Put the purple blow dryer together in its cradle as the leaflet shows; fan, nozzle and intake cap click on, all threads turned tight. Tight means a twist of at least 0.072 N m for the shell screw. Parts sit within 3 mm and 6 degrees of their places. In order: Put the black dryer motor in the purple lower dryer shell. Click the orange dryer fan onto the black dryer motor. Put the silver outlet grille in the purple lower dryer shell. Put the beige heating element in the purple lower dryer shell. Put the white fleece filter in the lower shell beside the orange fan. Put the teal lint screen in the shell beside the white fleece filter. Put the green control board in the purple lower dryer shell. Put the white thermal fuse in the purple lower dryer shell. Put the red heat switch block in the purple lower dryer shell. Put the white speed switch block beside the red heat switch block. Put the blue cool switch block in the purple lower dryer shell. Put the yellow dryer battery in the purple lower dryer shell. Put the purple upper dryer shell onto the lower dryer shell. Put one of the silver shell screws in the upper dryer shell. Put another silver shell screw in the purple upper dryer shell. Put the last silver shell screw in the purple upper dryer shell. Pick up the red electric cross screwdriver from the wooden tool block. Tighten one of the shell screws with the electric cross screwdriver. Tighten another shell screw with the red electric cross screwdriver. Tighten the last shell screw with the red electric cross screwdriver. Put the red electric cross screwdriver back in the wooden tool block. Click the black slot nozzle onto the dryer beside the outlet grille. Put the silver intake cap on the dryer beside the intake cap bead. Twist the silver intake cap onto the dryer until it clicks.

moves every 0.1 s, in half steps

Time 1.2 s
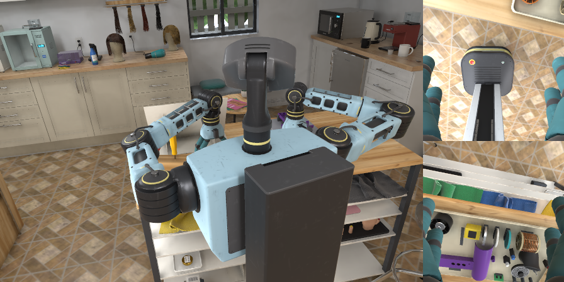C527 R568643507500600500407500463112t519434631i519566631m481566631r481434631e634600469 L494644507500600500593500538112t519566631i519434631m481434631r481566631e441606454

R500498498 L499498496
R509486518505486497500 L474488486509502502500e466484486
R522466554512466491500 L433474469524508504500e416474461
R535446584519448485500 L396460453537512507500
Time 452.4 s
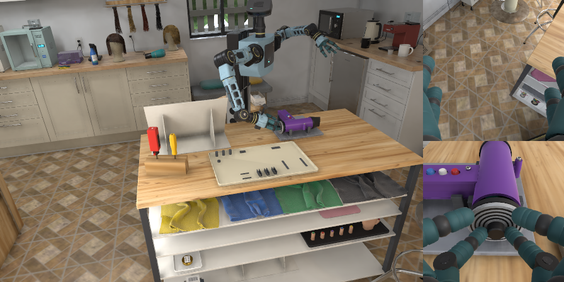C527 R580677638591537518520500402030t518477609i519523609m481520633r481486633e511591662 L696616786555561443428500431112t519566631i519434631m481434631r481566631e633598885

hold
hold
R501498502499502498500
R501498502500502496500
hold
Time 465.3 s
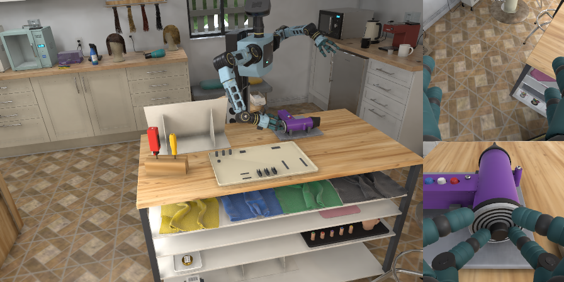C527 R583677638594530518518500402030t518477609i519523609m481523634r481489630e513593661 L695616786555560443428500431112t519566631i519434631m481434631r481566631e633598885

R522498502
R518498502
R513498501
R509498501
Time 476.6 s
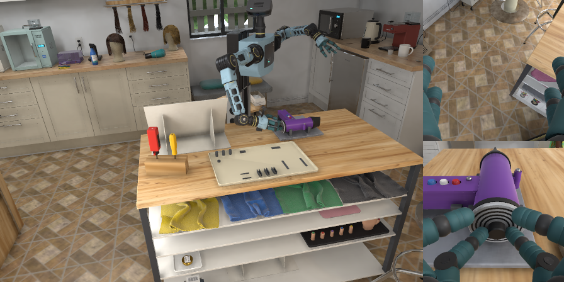C527 R582677638595525519519500402030t518477609i519523609m481521633r481487633e514595660 L696616786555561443428500431112t519566631i519434631m481434631r481566631e633598885

hold
hold
hold
R503498503
R508498504
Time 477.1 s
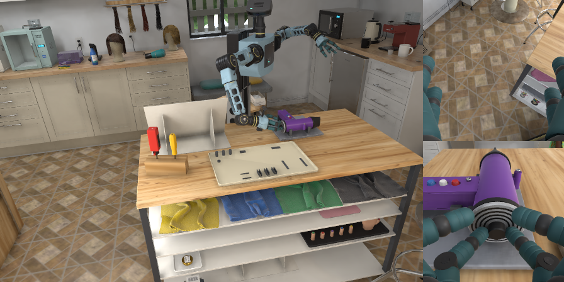C527 R582677638595525519519500402030t518477609i519523609m481520633r481487633e514595660 L696616786555561443428500431112t519566631i519434631m481434631r481566631e633598885

R510498505
R512500504
R515500505
R519500506
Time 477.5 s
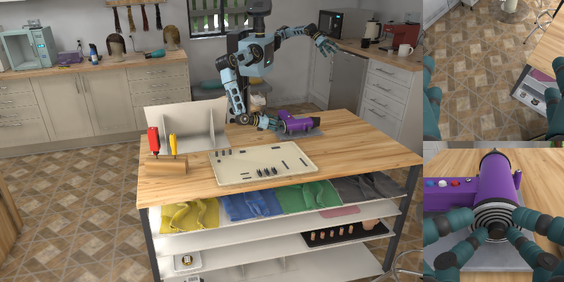C527 R583677638595526518519500402030t518477609i519523609m481520633r481487633e514595660 L696616786555561443428500431112t519566631i519434631m481434631r481566631e633598885

R521500505
R526498505
R528500507
R531500508
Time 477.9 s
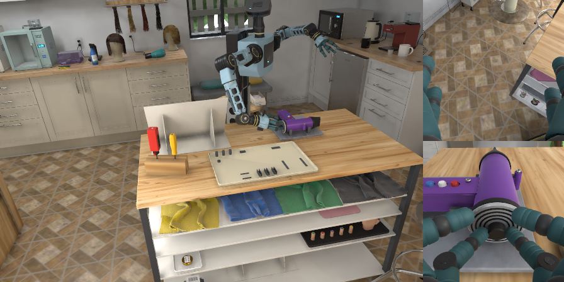C527 R583677639595526518519500402030t518477609i519523609m481520633r481487633e513595660 L695616786555560443428500431112t519566631i519434631m481434631r481566631e633598885

R531500508
hold
hold
hold
hold
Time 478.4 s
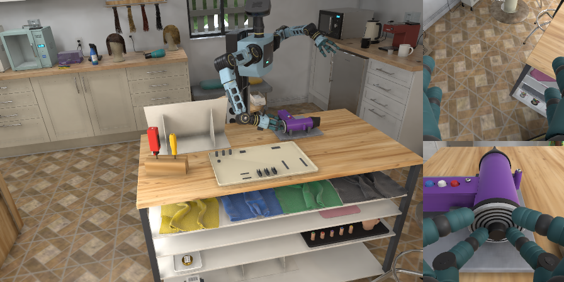C527 R583677639595527518518500402030t518477609i519523609m481521632r481487632e513594660 L695616786555560443428500431112t519566631i519434631m481434631r481566631e633598885

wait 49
R528500507
R524500506
R518500504
R516500503
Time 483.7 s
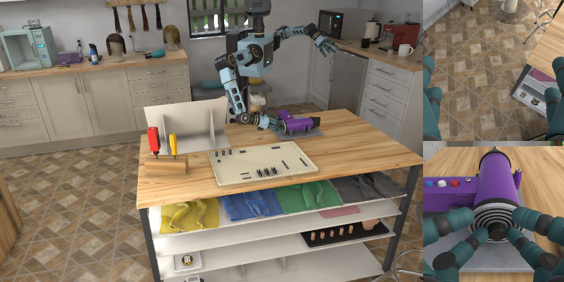C527 R583677639595527518519500402030t518477609i519523609m481521632r481487632e514594660 L695616786555561443428500431112t519566631i519434631m481434631r481566631e633598885

R512500504
R510500503
R510500503
hold
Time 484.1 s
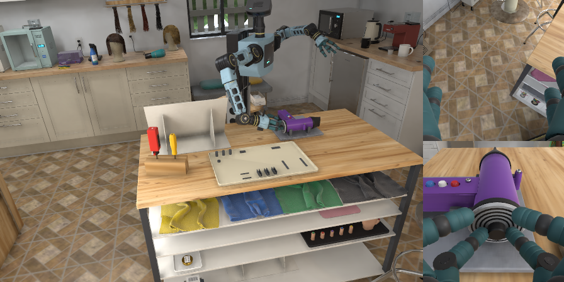C527 R583677639595526518519500402030t518477609i519523609m481520633r481487633e514595660 L696616786555561443428500431112t519566631i519434631m481434631r481566631e633598885

hold
R507500502
R503500501
R501500502
R498500501
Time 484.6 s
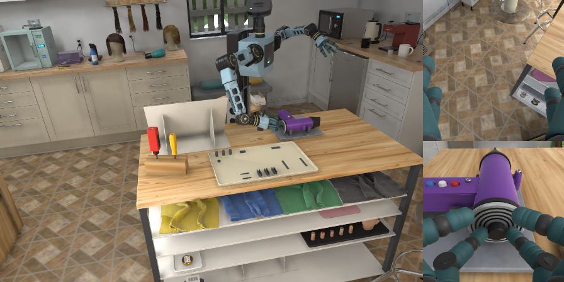C527 R583677638595526518519500402030t518477609i519523609m481520633r481487633e514595660 L696616786555561443428500431112t519566631i519434631m481434631r481566631e633598885

hold
R498500501
hold
hold
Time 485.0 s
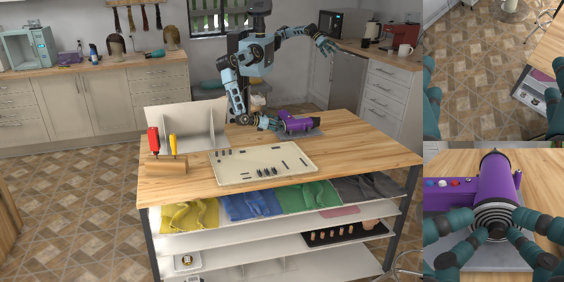C527 R583677638595525519519500402030t518477609i519523609m481521633r481487633e514595660 L696616786555561443428500431112t519566631i519434631m481434631r481566631e633598885

hold
R492498501
R487498499
R482500498
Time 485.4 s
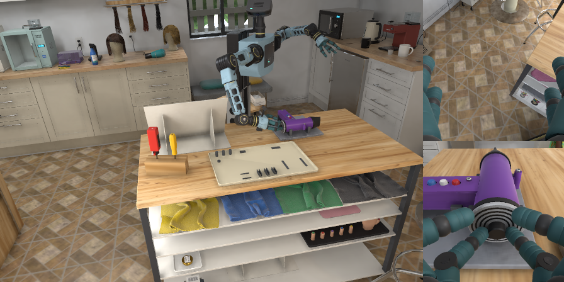C527 R582677638595525518519500402030t518477609i519523609m481521633r481487633e514595660 L696616786555561443428500431112t519566631i519434631m481434631r481566631e633598885

R482500496
R485498499
hold
hold
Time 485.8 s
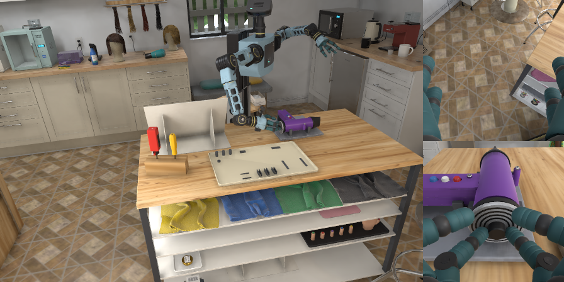C527 R580677638595525518519500402030t518477609i519523609m481521633r481487633e514595660 L696616786555561443428500431112t519566631i519434631m481434631r481566631e633598885

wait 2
R503498501
R505498502
hold
R506500504
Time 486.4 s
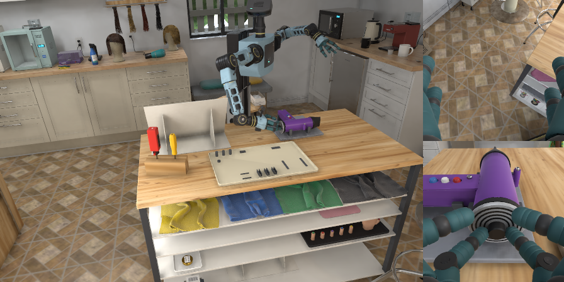C527 R580677638595525519519500402030t519477609i519523609m481521633r481487633e514595660 L696616786555561443428500431112t519566631i519434631m481434631r481566631e633598885

R508500504
R508498504
R507498502
R505498502
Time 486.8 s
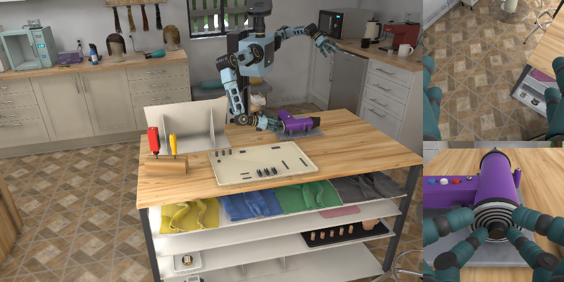C527 R582677638595525519519500402030t518477609i519523609m481521633r481487633e514595660 L696616786555561443428500431112t519566631i519434631m481434631r481566631e633598885

R505498502
hold
hold
hold
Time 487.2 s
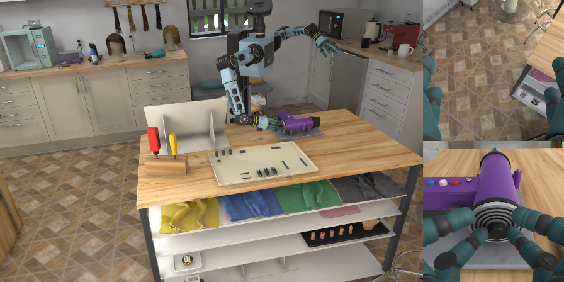C527 R582677638595525519519500402030t518477609i519523609m481521633r481487633e514595660 L696616786555561443428500431112t519566631i519434631m481434631r481566631e633598885

hold
R503498503
R506498504
R510498505
R512500504
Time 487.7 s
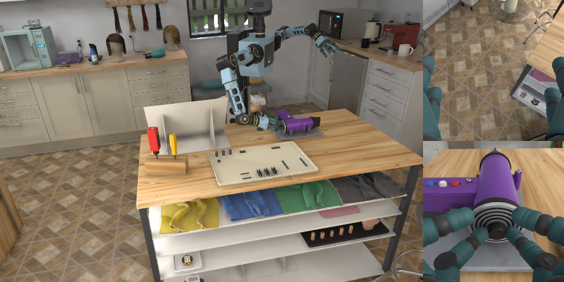C527 R583676638595525518519500402030t518477609i519523609m481520633r481487633e514595660 L696616786555561443428500431112t519566631i519434631m481434631r481566631e633598885

R515500505
R519500506
R521500505
R526498505
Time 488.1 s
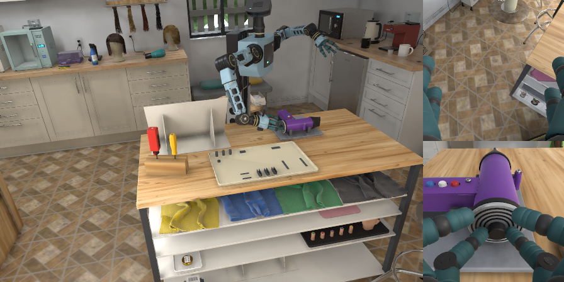C527 R583677639595526518519500402030t518477609i519523609m481520633r481487633e514595660 L695616786555561443428500431112t519566631i519434631m481434631r481566631e633598885

R528500506
R531500508
hold
hold
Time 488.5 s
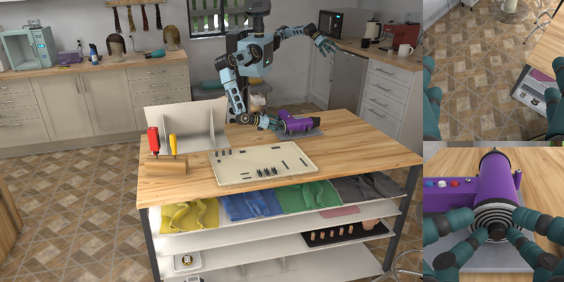C527 R583677639595527518518500402030t518477609i519523609m481521633r481487632e514595660 L695616786555560443428500431112t519566631i519434631m481434631r481566631e633598885

hold
R526500505
R521500505
R517500504
R514500503
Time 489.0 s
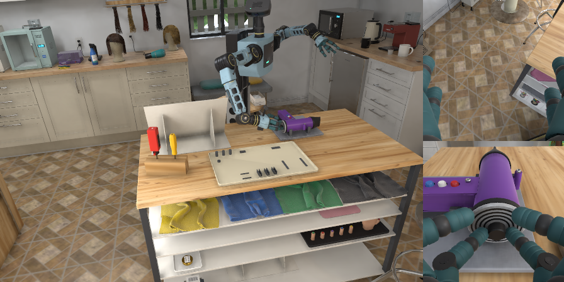C527 R584677639595527518519500402030t518477609i519523609m481520633r481487632e514594660 L695616786555561443428500431112t519566631i519434631m481434631r481566631e633598885

R510500503
R505500502
R503500501
R500500500e496508501
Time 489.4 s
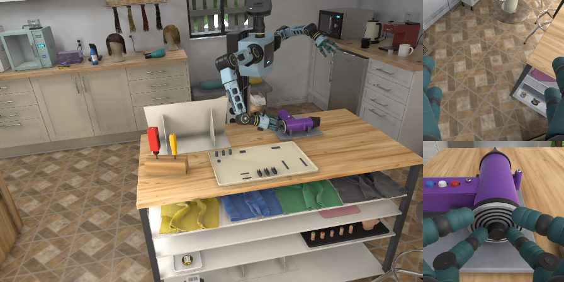C527 R583677638595526518519500402030t518477609i519523609m481520633r481487633e514595660 L696616786555561443428500430112t519566631i519434631m481434631r481566631e633598885

R498500501
hold
hold
hold
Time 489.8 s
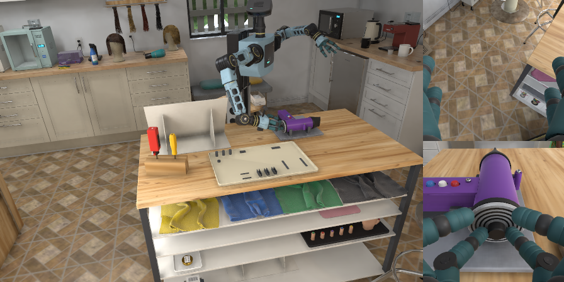C527 R583677638595525519519500402030t518477609i519523609m481520633r481487633e513595660 L696616786555561443428500431112t519566631i519434631m481434631r481566631e633598885

hold
hold
R494498502
R489498500
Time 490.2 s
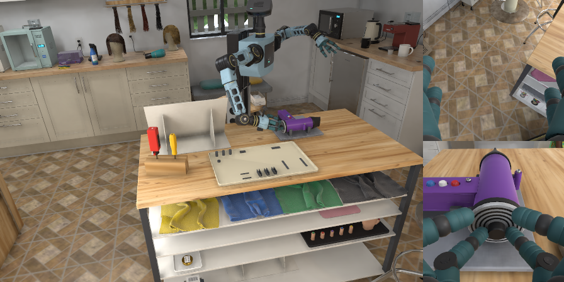C527 R583677638595525519519500402030t518477609i519523609m481520633r481487633e513595660 L696616786555561443428500431112t519566631i519434631m481434631r481566631e633598885

R484498497
R482500498
hold
hold
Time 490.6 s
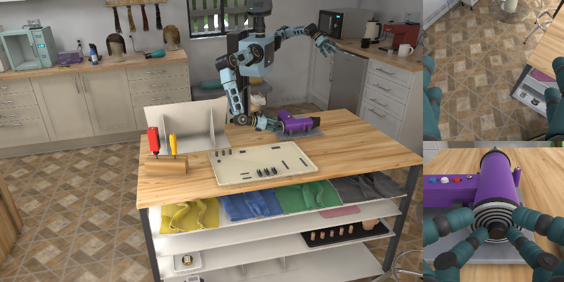C527 R580677638595525518519500402030t519477609i519523609m481520633r481487633e513595660 L696616786555561443428500431112t519566631i519434631m481434631r481566631e633598885

R496498501
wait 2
R501498502
R503498501
R505498502
R507498502
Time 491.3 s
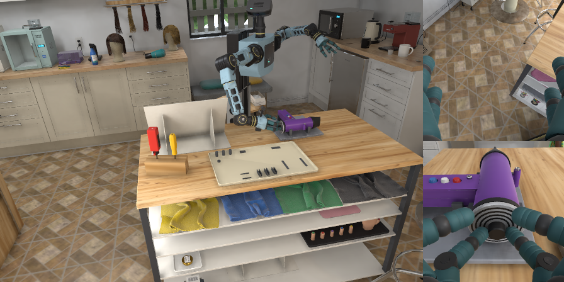C527 R581677638595525519519500402030t519477609i519523609m481520633r481487633e513595660 L696616786555561443428500431112t519566631i519434631m481434631r481566631e633598885

R508498504
hold
R505498502
R505498502
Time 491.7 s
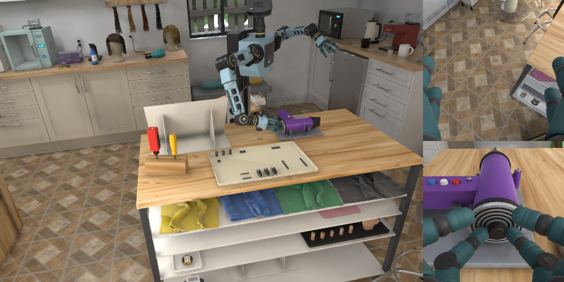C527 R582676638595525519519500402030t518477609i519523609m481520633r481487633e513595660 L696616786555561443428500431112t519566631i519434631m481434631r481566631e633598885

hold
hold
R501500502
hold
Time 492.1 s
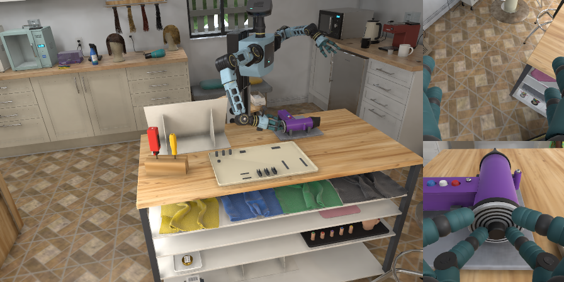C527 R582676638595525519519500402030t518477609i519523609m481520633r481487633e513595660 L696616786555561443428500431112t519566631i519434631m481434631r481566631e633598885

hold
hold
R505498502
R510498505
R515498505
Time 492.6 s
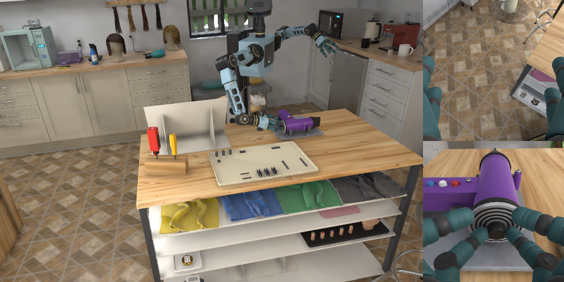C527 R583677638595525518519500402030t518477609i519523609m481520633r481487633e513595660 L696616786555561443428500431112t519566631i519434631m481434631r481566631e633598885

R517498504
R522498507
R526498507
R531498508
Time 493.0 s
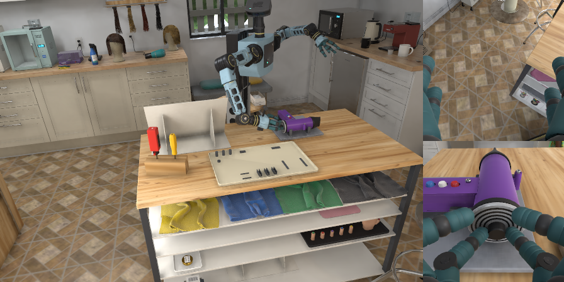C527 R583677639595526518519500402030t518477609i519523609m481520633r481487633e513595660 L695616786555561443428500431112t519566631i519434631m481434631r481566631e633598885

R535498508
hold
hold
hold
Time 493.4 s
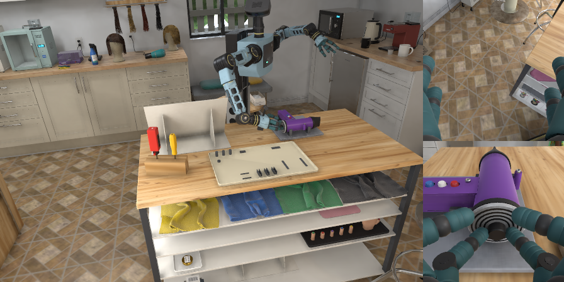C527 R584677639595527518518500402030t519477609i519523609m481521633r481487632e513595660 L695616786555560443428500431112t519566631i519434631m481434631r481566631e633598885

hold
hold
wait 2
R530498506
R527500505
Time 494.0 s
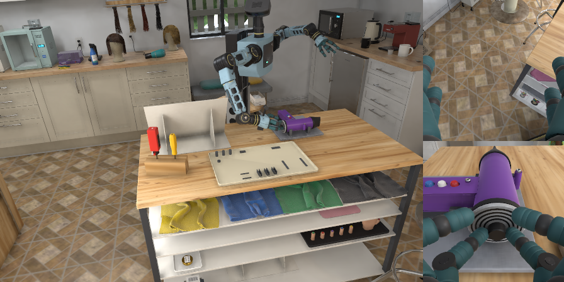C527 R584676639595527518518500402030t518477609i519523609m481521632r481487632e513594660 L695616786555560443428500431112t519566631i519434631m481434631r481566631e633598885

R523500504
R519500506
R517500504
R512500504
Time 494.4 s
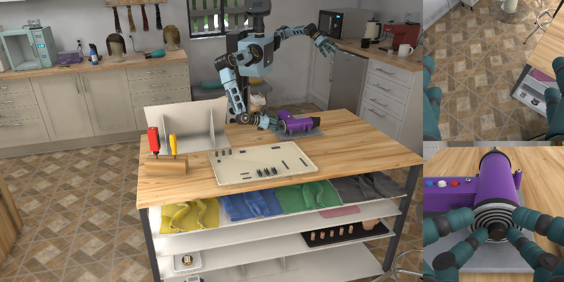C527 R584677639595527518519500402030t518477609i519523609m481521632r481487632e513595660 L695616786555561443428500431112t519566631i519434631m481434631r481566631e633598885

R510498503
R505498502
hold
hold
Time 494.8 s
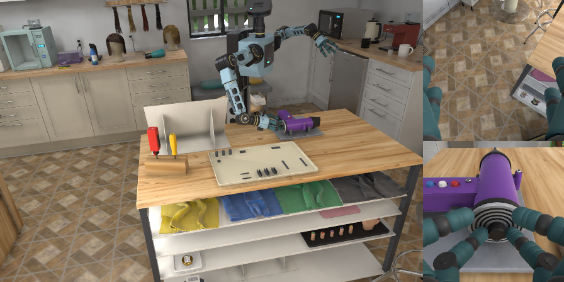C527 R583676639595526518519500402030t518477609i519523609m481520633r481487633e513595660 L696616786555561443428500431112t519566631i519434631m481434631r481566631e633598885

hold
R505500502
R503500501
R501498502
R498498501
hold
